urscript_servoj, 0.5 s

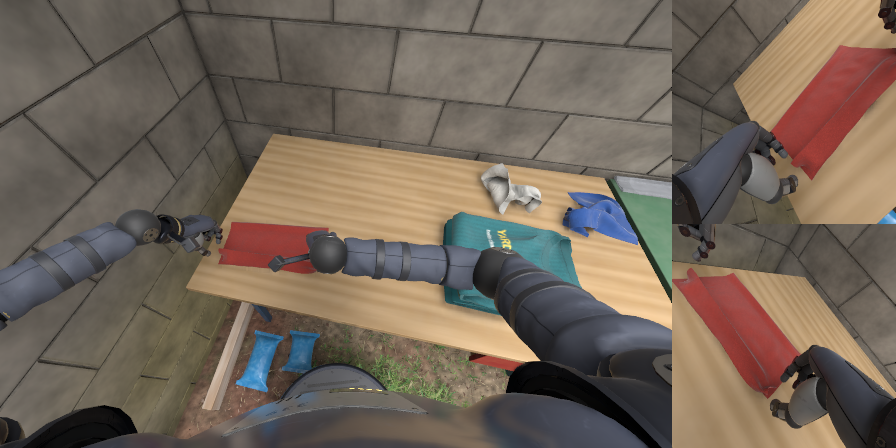R joints 43 19 -81 105 13 -83 74, 443 16 867, -5 -1 -100, 99 14 -5, 16, tips 15 25 124, 15 69 125, 7 43 74, -10 40 66, -22 39 59. L joints 42 62 -67 96 62 -40 8, 515 309 866, -8 4 -100, -88 47 9, 16, tips 15 -25 124, 15 -69 125, 6 -43 74, -10 -40 66, -22 -39 59. Torso joints 795. Base. Head -5 55. Camera 121 -6 1496, 57 -5 -82, -9 -100 0
servoj([0.7469, 0.3399, -1.4100, 1.8341, 0.2235, -1.4467, 1.2848]) # right
rq_move(212) # right
set_thumb([0.015, 0.025, 0.124]) # right
set_index([0.015, 0.069, 0.125]) # right
set_middle([0.007, 0.043, 0.074]) # right
set_ring([-0.010, 0.040, 0.066]) # right
set_little([-0.022, 0.039, 0.059]) # right
servoj([0.7331, 1.0794, -1.1746, 1.6705, 1.0819, -0.7016, 0.1325]) # left
rq_move(213) # left
set_thumb([0.015, -0.025, 0.124]) # left
set_index([0.015, -0.069, 0.125]) # left
set_middle([0.006, -0.043, 0.074]) # left
set_ring([-0.010, -0.040, 0.066]) # left
set_little([-0.022, -0.039, 0.059]) # left
set_torso([0.795])
set_base([0.000, 0.000, 0.0000])
set_head([-0.0875, 0.9604])

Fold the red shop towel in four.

servoj([0.7718, 0.4326, -1.3771, 2.0349, 0.2531, -1.5601, 1.2874]) # right
set_index([0.015, 0.068, 0.125]) # right
set_ring([-0.010, 0.040, 0.065]) # right
set_little([-0.022, 0.039, 0.060]) # right
servoj([0.8001, 1.1272, -1.1747, 1.7026, 1.3017, -0.7172, -0.1409]) # left
set_thumb([0.015, -0.026, 0.124]) # left
set_index([0.015, -0.068, 0.125]) # left
set_middle([0.006, -0.043, 0.075]) # left
set_little([-0.021, -0.039, 0.059]) # left
set_base([0.000, 0.000, -0.0003])
set_head([-0.0852, 0.9599])
